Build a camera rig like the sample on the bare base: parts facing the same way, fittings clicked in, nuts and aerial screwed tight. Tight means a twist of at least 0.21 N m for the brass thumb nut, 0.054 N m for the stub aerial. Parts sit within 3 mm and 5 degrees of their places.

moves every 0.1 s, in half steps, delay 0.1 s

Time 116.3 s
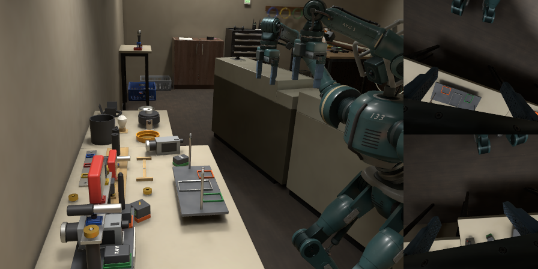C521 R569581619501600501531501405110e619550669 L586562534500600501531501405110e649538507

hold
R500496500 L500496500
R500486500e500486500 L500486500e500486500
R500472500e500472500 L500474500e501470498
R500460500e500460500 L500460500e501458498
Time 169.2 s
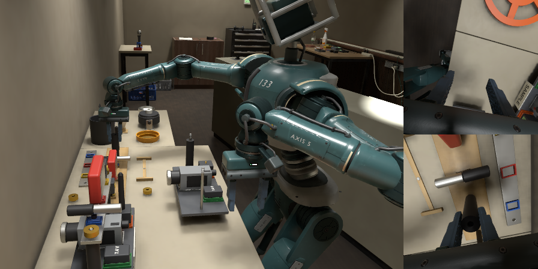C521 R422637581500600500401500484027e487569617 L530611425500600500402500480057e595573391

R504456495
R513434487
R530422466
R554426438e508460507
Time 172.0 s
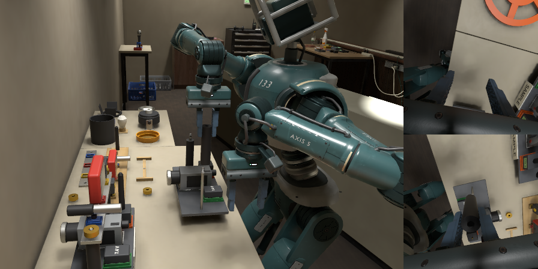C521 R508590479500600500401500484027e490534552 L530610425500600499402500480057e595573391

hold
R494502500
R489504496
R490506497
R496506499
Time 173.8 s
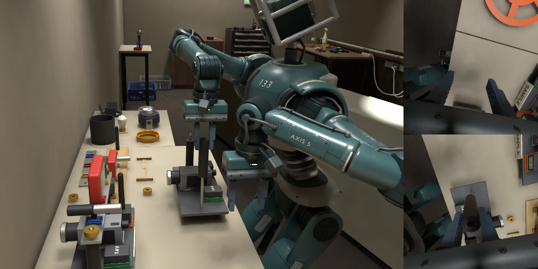C521 R506603479500600501401500483027e488540551 L530610425500600499402500480057e595573391

R500594500
R500590500
R501574498
R501554498
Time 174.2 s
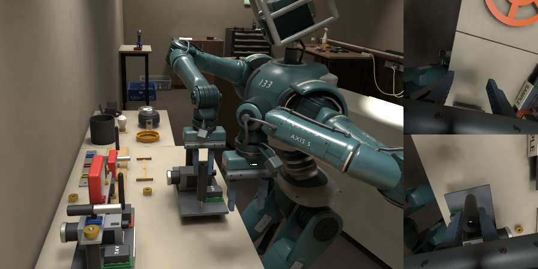C521 R506620479500600500401500483027e486547549 L530610425500600499402500480057e595573391

R499534497
R499520497
R499508497
hold
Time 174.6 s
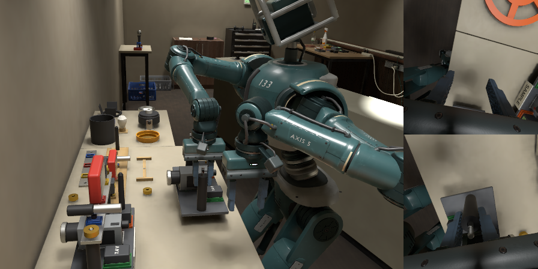C521 R506626479500600500401500483027e485551548 L530610425500600499402500480057e595573391

hold
R500500500
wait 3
R501500498500500500513
hold
hold
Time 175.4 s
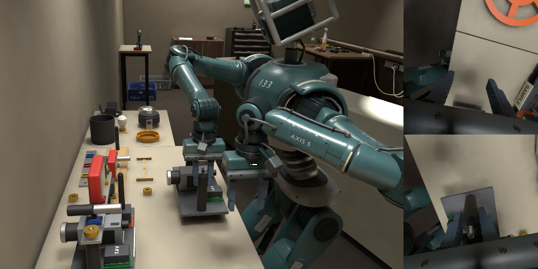C521 R506626479500600500401500483035e485551548 L530611425500600500402500480057e595573391

hold
R497494501
R497480501
R497456501500500500495
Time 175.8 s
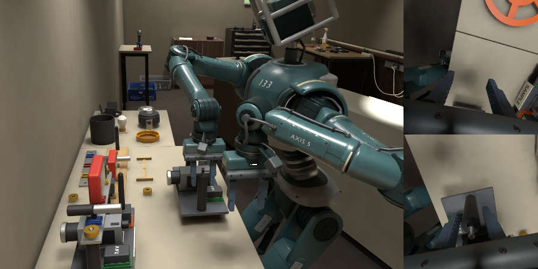C521 R506626479500600500401500483040e485551548 L530610425500600500402500480057e595573391

R496426507
R484410524
R461414557
R440434586
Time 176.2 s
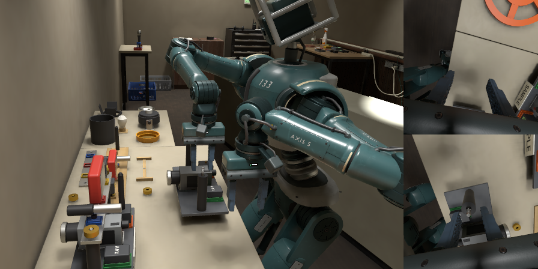C521 R505613481499600500401499483035e486544552 L530611425500600500402500480057e595573391

R428456605
R424474612
R420488615500500500500
R418498614e503512619
